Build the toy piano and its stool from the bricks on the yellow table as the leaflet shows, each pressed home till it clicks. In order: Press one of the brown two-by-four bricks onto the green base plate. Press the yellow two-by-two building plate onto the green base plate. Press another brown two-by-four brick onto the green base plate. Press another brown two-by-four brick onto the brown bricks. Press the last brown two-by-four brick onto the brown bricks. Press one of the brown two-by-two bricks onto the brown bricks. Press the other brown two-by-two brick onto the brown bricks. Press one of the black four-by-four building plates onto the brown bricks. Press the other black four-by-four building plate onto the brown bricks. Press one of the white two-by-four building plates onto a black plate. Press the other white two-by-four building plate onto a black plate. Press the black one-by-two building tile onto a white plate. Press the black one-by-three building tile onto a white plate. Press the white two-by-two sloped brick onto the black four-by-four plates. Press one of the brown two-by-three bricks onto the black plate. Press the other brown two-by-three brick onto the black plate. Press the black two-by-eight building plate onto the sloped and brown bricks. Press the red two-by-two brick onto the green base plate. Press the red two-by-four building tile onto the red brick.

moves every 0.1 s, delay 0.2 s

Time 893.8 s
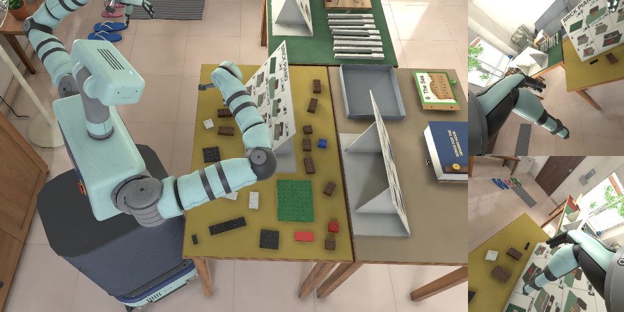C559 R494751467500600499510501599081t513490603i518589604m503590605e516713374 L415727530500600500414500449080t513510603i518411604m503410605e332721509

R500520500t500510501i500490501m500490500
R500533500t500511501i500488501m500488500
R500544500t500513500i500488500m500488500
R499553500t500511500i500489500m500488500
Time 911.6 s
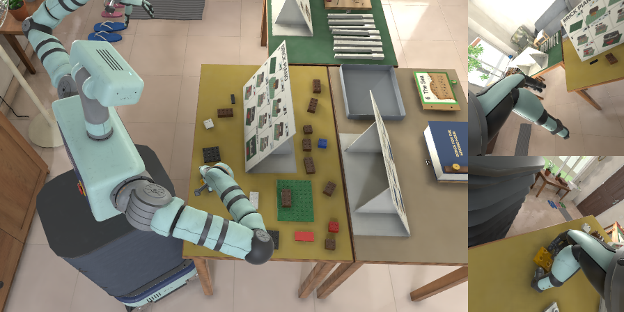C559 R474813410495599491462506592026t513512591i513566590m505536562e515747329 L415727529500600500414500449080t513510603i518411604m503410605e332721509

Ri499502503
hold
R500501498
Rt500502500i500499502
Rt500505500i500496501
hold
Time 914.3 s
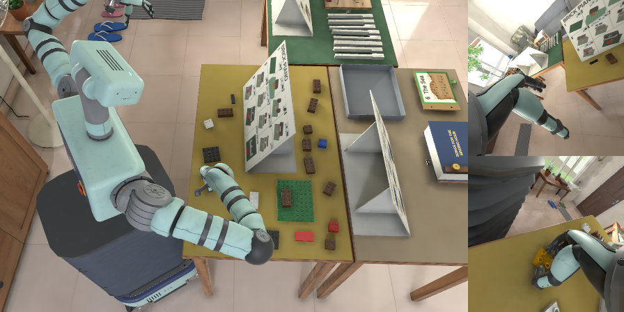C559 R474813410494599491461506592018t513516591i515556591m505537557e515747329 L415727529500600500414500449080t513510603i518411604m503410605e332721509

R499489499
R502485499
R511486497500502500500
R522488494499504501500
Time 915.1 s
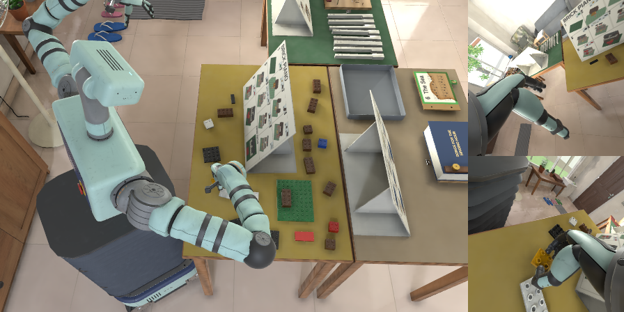C559 R487804408492599491468506595018t513516591i514556592m505537557e515737324 L415727529500600500414500449080t513510603i518411604m503410605e332721509

R554491487499509502500
R555493488499510502500
R555494488498510501500
R555496487498509501500i501497499
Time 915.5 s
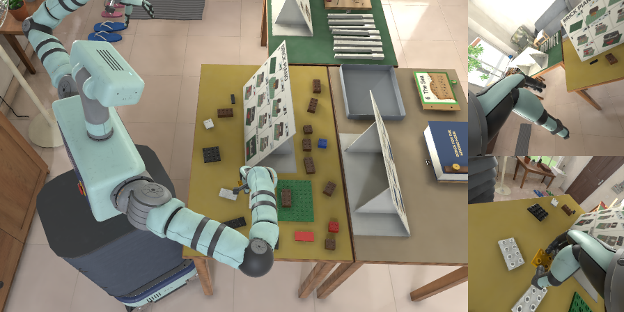C559 R511800402487599490481508598018t513516591i514556592m505537557e512730317 L415727529500600500414500449080t513510603i518411604m503410605e332721509

R554498487499509502500
R554500488499509502500
R550502488498509501500
R543503490499508501500
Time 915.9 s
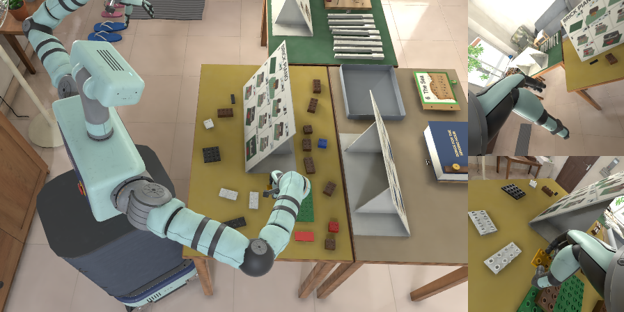C559 R536798397482598490495509599018t513516591i515556592m505537557e513730318 L415727529500600500414500449080t513510603i518411604m503410605e332721509

R532504493499506501500
R520505495499504500500
R509506497
R502507499
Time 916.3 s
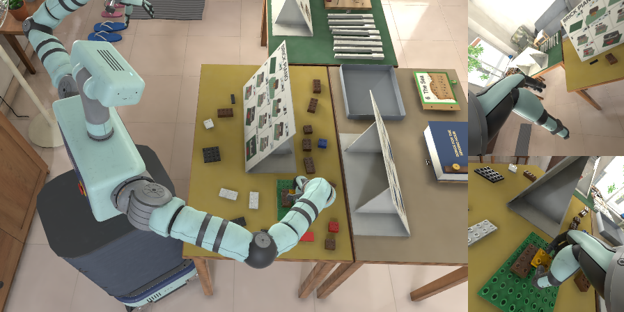C559 R553800394478597491505510599018t513516591i515556592m505537557e515735324 L415727529500600500414500449080t513510603i518411604m503410605e332721509

R499506500
R499504500
R499502499
hold
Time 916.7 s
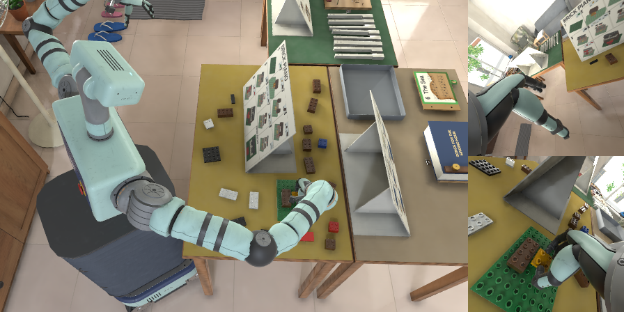C559 R555803393479597491506511599018t513516591i515556592m505537557e515737326 L415727529500600500414500449080t513510603i518411604m503410605e332721509

hold
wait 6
R500500501498500497500
R500502503497499495500
R499505502e502499505
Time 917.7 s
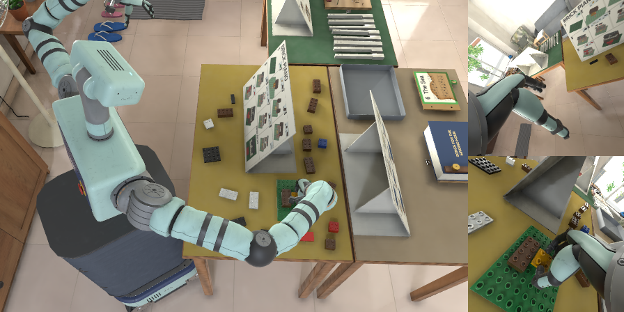C559 R555804393479597491506511599018t513516591i515556592m505537557e515737326 L415727529500600500414500449080t513510603i518411604m503410605e332721509

R498508500
R498508499
R498506499
R499504499
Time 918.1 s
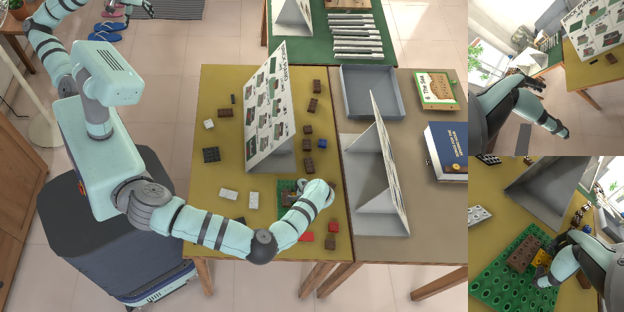C559 R555807394483598488506513599018t513516591i515556592m505537557e516737327 L415727529500600500414500449080t513510603i518411604m503410605e332721509

R499502499
R499501500
R499501500
R499501500
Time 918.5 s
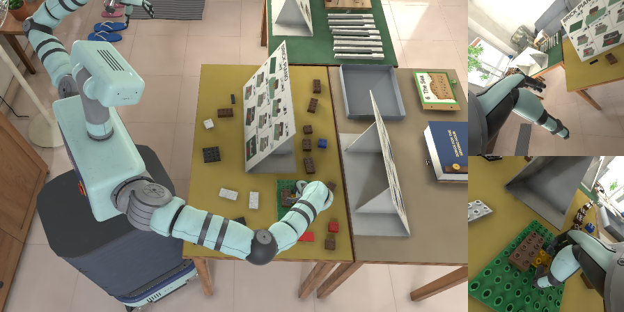C559 R555809394483598488506513599018t513516591i515556592m505537557e516738327 L415727529500600500414500449080t513510603i518411604m503410605e332721509

R499501499
hold
hold
hold
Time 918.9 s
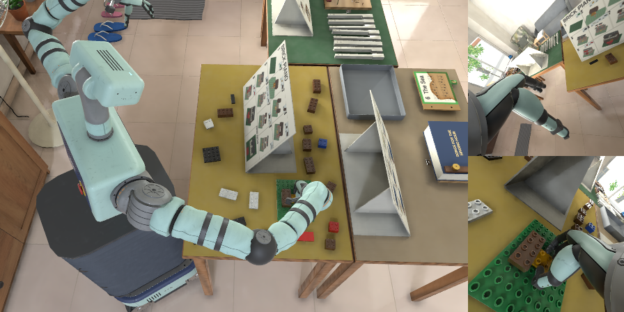C559 R555810394483598488506513599018t513515591i515555591m505537557e516739327 L415727529500600500414500449080t513510603i518411604m503410605e332721509

R499500499t500501500i500499500
R499499499t499500500i500499500
Rt500499500i500501500
Rt500498500i500502500
R499495499502499498500t499497500i500503500
R499492499504498495500t500496500i500504500
R499492497504498495500t500498500i499507500m500500502
R499492496504498496500t501504499i500497500m500499505
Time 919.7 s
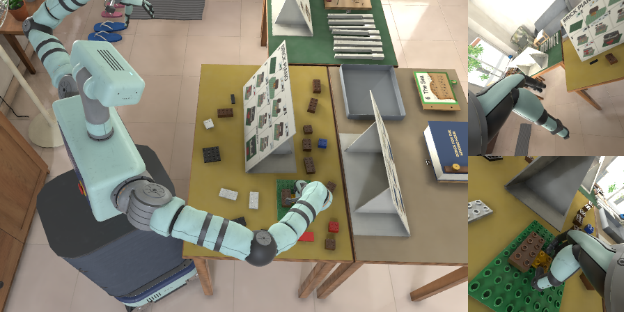C559 R555809394486598490505511599022t513513591i515557591m505537557e515738326 L415727529500600500414500449080t513510603i518411604m503410605e332721509

R499494497503499497500t501506499
R500496499t501505500i500495500m500500503
R500498500t500504500i500495500
Rt500504500i500495500
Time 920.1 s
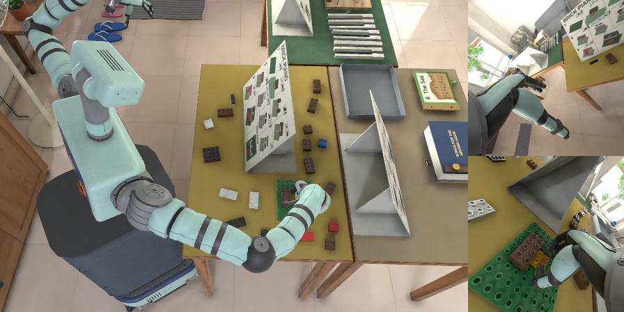C559 R555807393491599494503506600018t514516590i515556591m505536562e514737322 L415727529500600500414500449080t513510603i518411604m503410605e332721509

Rt500504500
R499499499t501504500i501495500
R499500499t501504500i501495500
Rt501504500
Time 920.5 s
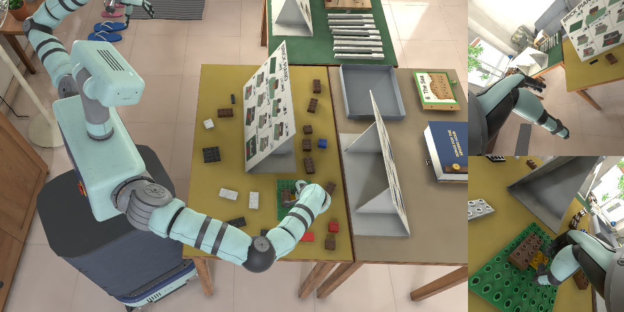C559 R555807393491599494503506600011t514520590i515552591m505536562e514737322 L415727529500600500414500449080t513510603i518411604m503410605e332721509

R499500500t500504500i500495500
R499501500t500504500i500495500
R499501499t500504500i500495500
R499501499t500504500
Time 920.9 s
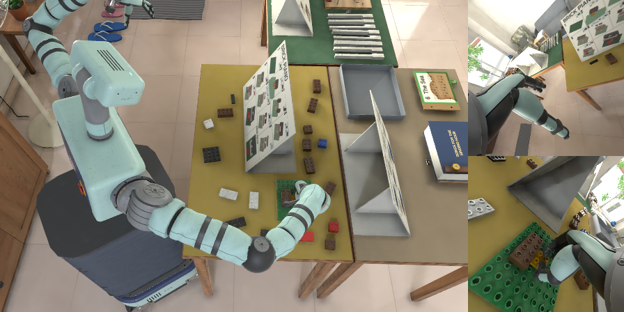C559 R555807393491599494503506600004t515525591i516546592m505537562e514738322 L415727529500600500414500449080t513510603i518411604m503410605e332721509

R499504499t500504500
R500507499t500505500
R500509498499499500500t500505500
R500509498498499500500t500504500
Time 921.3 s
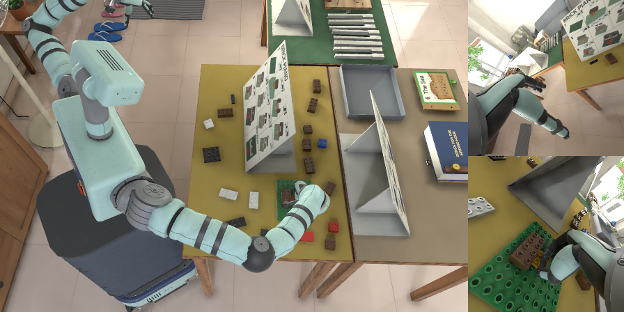C559 R555808394491599495503506600000t515530590i516542591m505537562e514738322 L415727529500600500414500449080t513510603i518411604m503410605e332721509

R500509498496500500500t500504500
R499509499495500500500
R499509498496499501500
hold
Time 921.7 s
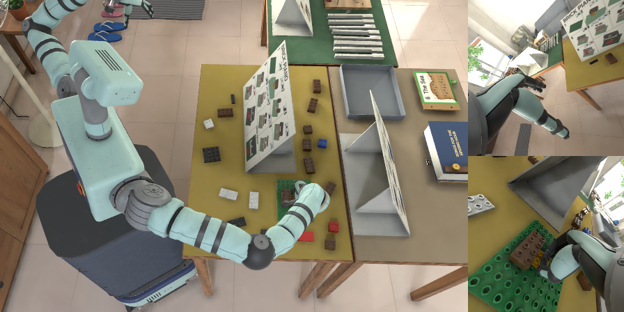C559 R555809394491599491503509600000t515532590i517541589m505537562e515739324 L414727529500600500414500449080t513510603i518411604m503410605e332721509

Rt499504500
hold
R499508497
R499505497
R499502498
R499500498t500505500
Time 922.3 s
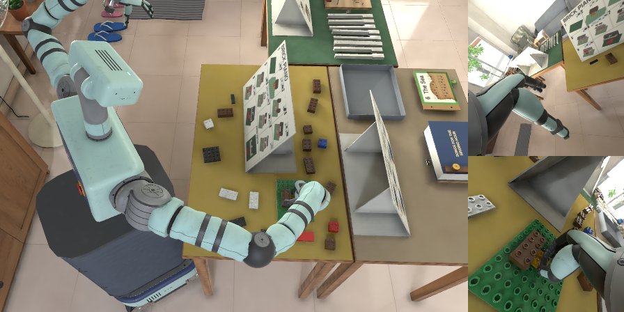C559 R555809394491599489502511599000t515532591i517541589m505537562e515739325 L414727529500600500414500449080t513510603i518411604m503410605e332721509

R499498498t500503498i500499500
R499495498t500501498i500502500
R499491499t500496499i499506501
R499481499t500494500i499509501
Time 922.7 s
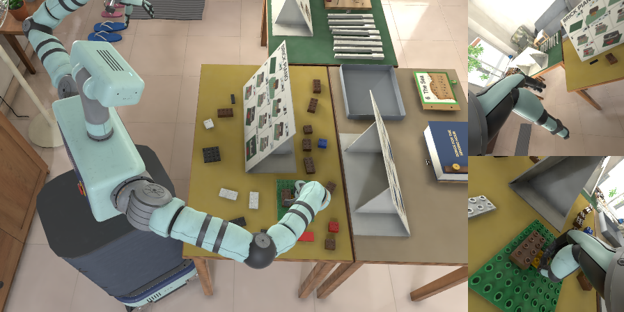C559 R555809393490599489502512599000t515533592i516542591m505537562e515738325 L415727529500600500414500449080t513510603i518411604m503410605e332721509

R499475499t500494500i499508501
R499482500
hold
hold
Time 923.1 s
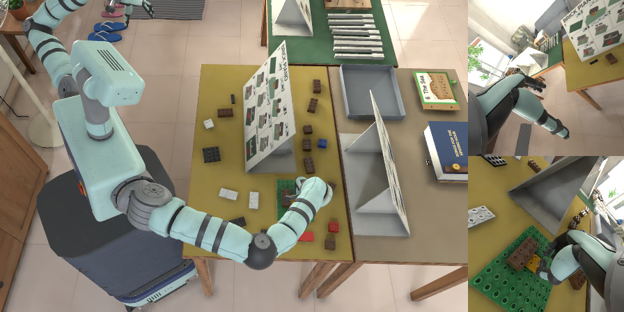C559 R555802393491599489502512599002t515528591i515550592m505537562e515734323 L415727529500600500414500449080t513510603i518411604m503410605e332721509

hold
Ri500501500
Rt500497504i499504505m500500504
Rt500488511i498515512m499503517
Rt500475514i499528513m498521536
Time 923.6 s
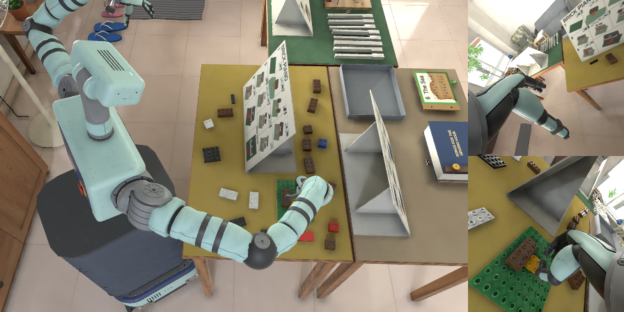C559 R555800394491599489502512599005t515526590i515552592m505537562e515734323 L415727529500600500414500449080t513510603i518411604m503410605e332721509

Rt499469509i501529507m499541537
Rt500475503i504521501m499549525
Rt499486499i502510498
Rt499493499i503504499m500519501
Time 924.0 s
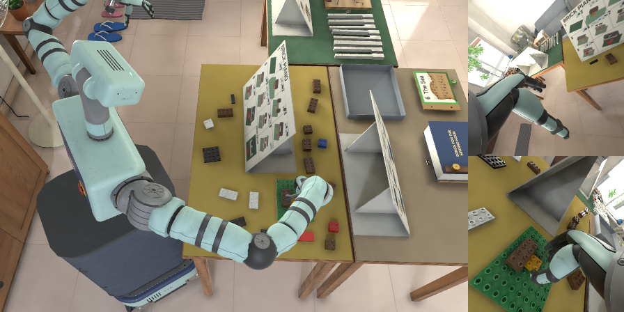C559 R555800393491599489502512599049t514504604i514579606m504553597e515734323 L415727529500600500414500449080t513510603i518411604m503410605e332721509

hold
hold
hold
R499495499e501495502
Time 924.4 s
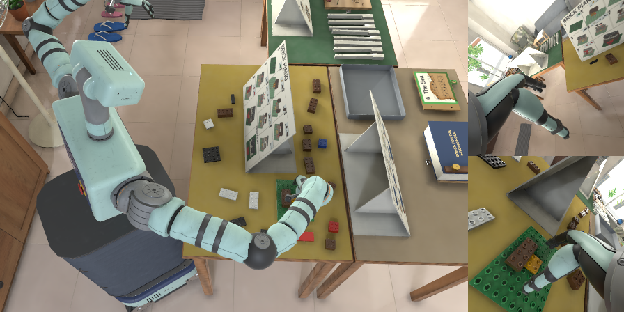C559 R555800394491599489502512599081t513490603i517587605m503588606e515734323 L415727529500600500414500449080t513510603i518411604m503410605e332721509

R500490500500500499500t500505502i500497501m500497500
R502481504i500496501m500495500
R503471508501499498500
R506456514502498496500m500499500
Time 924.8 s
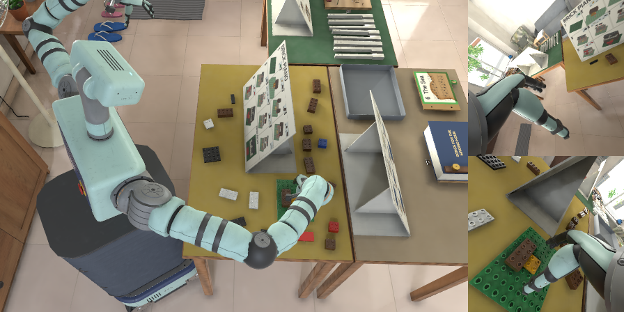C559 R555798394491599489502512599081t513490603i518588605m503589606e515732323 L415727529500600500414500449080t513510603i518411604m503410605e332721509

R508447520502498495500t500511502i500495501m500497500
R512459527502497493500t499501500i500503499m500500499
R515481535503496492500t500508501i500501500m500497500
R518511540505496490500t500495499i500508498m500500499
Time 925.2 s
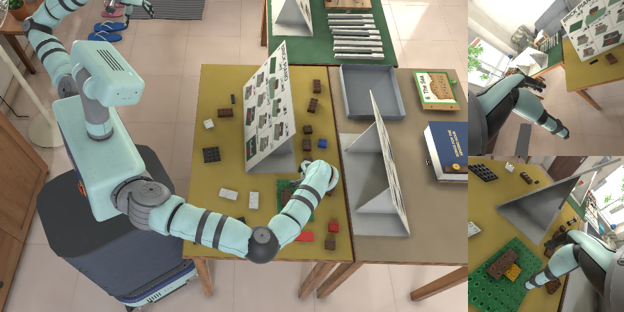C559 R558781400497599491501509600074t513496605i518580607m503585606e516725325 L415727529500600500414500449080t513510603i518411604m503410605e332721509

R519534541505496489500i500505498m500500501e508525538
R518540537504496490500m500501500e505527539
R514536531504496491500e501527535
R509528522504498493500
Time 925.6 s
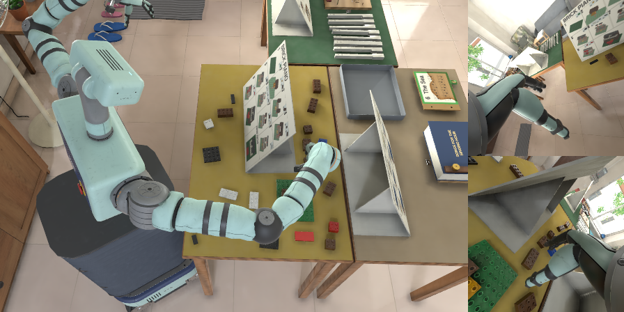C559 R566784417510599496495504600074t513497605i518583606m503584605e519730340 L415727529500600500414500449080t513510603i518411604m503410605e332720509

R506520514503499495500
R503513506
R500506501
R499502498500500499500
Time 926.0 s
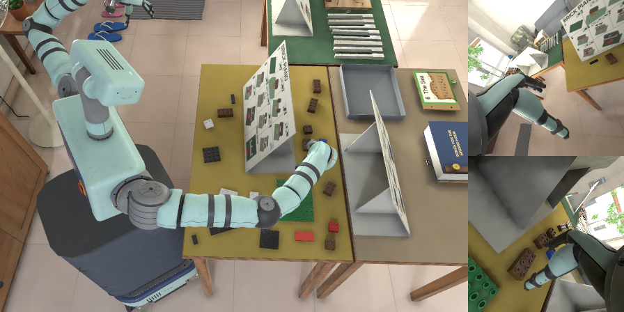C559 R572797429519598502491500600075t513495605i517581607m503584605e519740352 L415727529500600500414500449080t513510603i518411604m503410605e332720509

hold
hold
hold
R497504496500499500500
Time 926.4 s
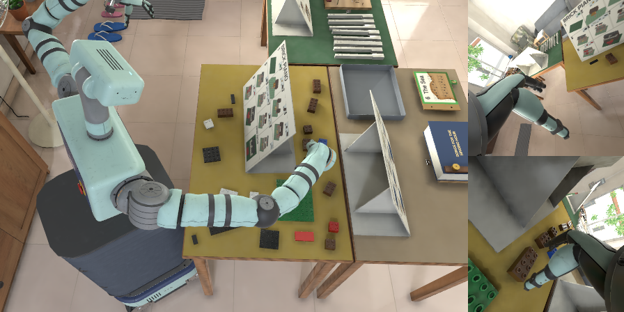C559 R572799429521598502491500600075t513495605i517581607m503584605e519741353 L415727529500600500414500449080t513510603i518411604m503410605e332720509

R495509493500497500500
R496511495
R498512498t500502500m500497500
R499511499t500504500i500502499m500495500
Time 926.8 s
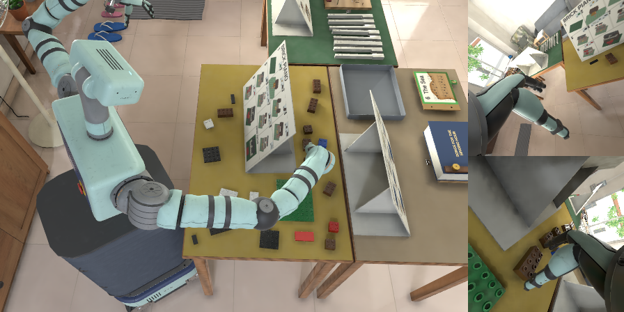C559 R571802428521598502488500599076t513495605i517581607m503584605e519742351 L415727529500600500414500449080t513510603i518411604m503410605e332720509

R499508499i500502499m500495500
R499505499t499503499m500496500
R499503499t499502499
Ri500503498
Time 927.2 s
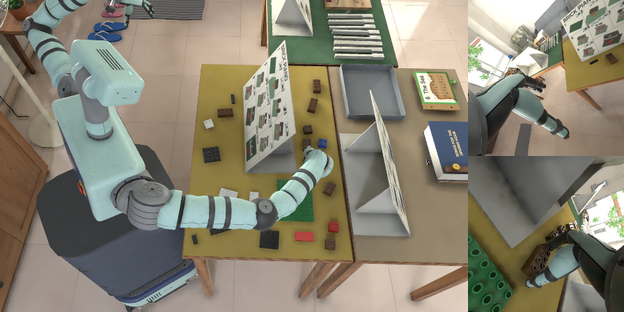C559 R571807428521598503488500599069t513498605i517580607m503580605e518746352 L415727529500600500414500449080t513510603i518411604m503410605e332720509

Rt500502500i500506498m500499500
Rt500507501i500502499m500497500
Rt501511501i500499500m500495500
Rt501512500i500497500m500495500
hold
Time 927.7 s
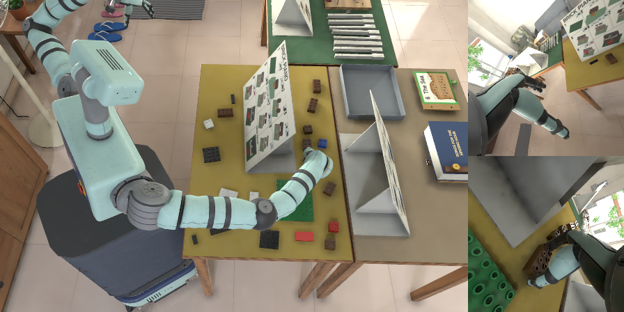C559 R571807428521598503488500599065t512502604i517580607m503578605e518746353 L415727529500600500414500449080t513510603i518411604m503410605e332720509

Rm500496500
Rt500510500
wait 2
R499495499
R499491498
R499489499
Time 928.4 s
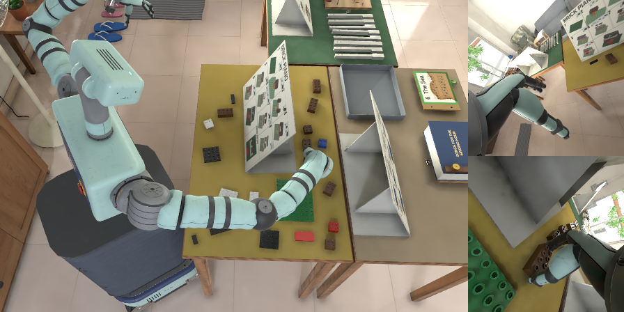C559 R571807428521598503488500599061t513504605i517578607m504576605e518746353 L415727529500600500414500449080t513510603i518411604m503410605e332720509

R500489498500501500500
R503487489500507500500
R507485479500514500500
R510484469500522500500e502476472
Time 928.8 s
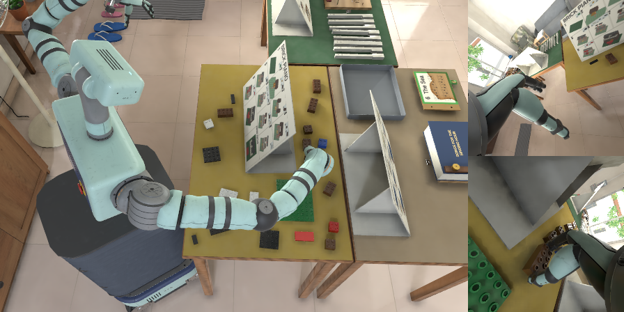C559 R571804427521598502489500599061t513504605i517578607m503576605e518744351 L415727529500600500414500449080t513510603i518411604m503410605e332720509

R510483462500529500500
R506484461501532501500
R501486463501533501500
R495490465500534501500
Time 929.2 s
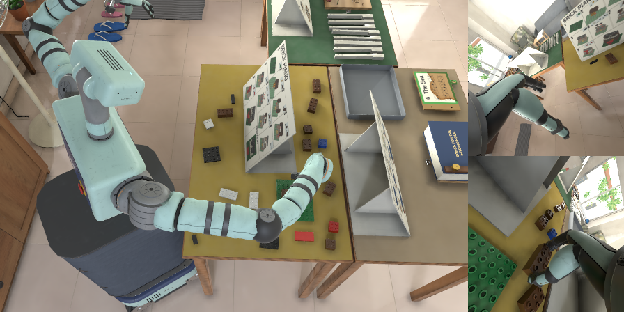C559 R575797414521598495522500598061t513504605i517578607m503576605e519734338 L415727529500600500414500449080t513510603i518411604m503410605e332721509

R490493467500534500500
R485496470500534500500
R481498472500534500500
R475499474499534500500
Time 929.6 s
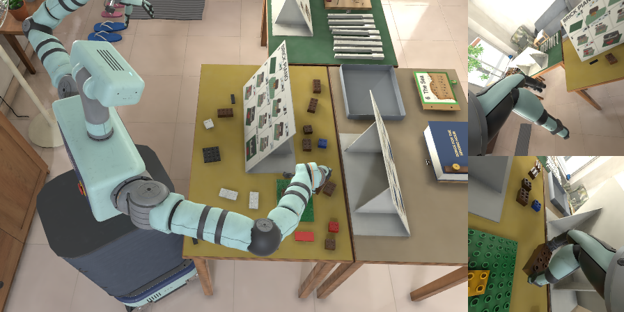C559 R573793398515598487567500574061t513504605i517578607m503576605e516723327 L415727529500600500414500449080t513510603i518411604m503410605e332721509

R470500477499533500500
R467502482499531501500
R467504485499528501500
R473504489499521500500
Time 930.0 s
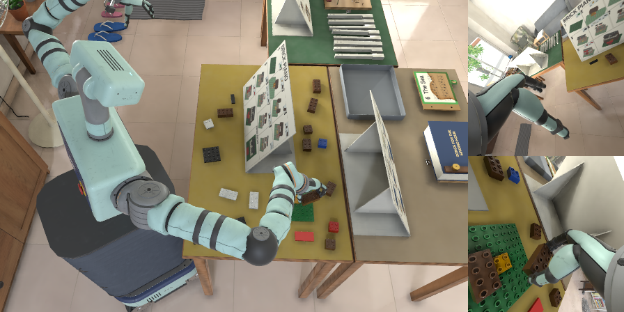C559 R563793387507598481595499531061t513504605i517578607m503576605e514721322 L415727529500600500414500449080t513510603i518411604m503410605e332721509

R481504493499514500500
R489506497499507501500
R496508499e503502508
R499507499
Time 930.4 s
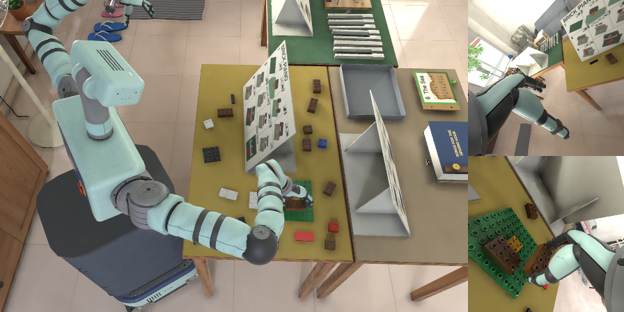C559 R551795382501598480600498499061t513504605i517578607m503576605e515722323 L415727529500600500414500449080t513510603i518411604m503410605e332721509

R500503499
R499501499
hold
hold
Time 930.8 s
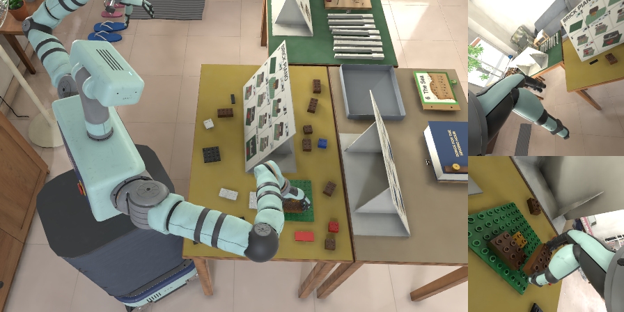C559 R550799382500598480600499497061t513504605i517578607m503576605e515722324 L415727529500600500414500449080t513510603i518411604m503410605e332720509

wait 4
R499500498500501500500
R499503497
R500507498
R500509500501500500500
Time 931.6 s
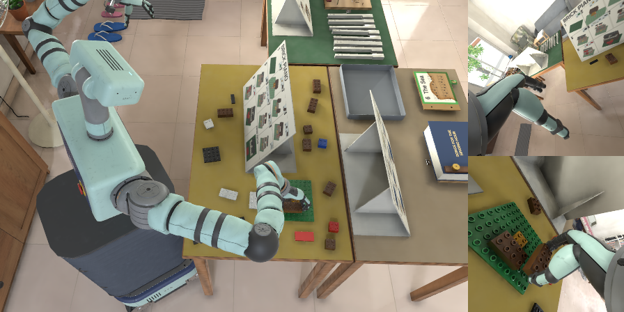C559 R550799381500598479600499497061t513504605i517579607m503576605e515722324 L415727529500600500414500449080t513510603i518411604m503410605e332720509

R499508501
R499506501
R499504500
R499502499
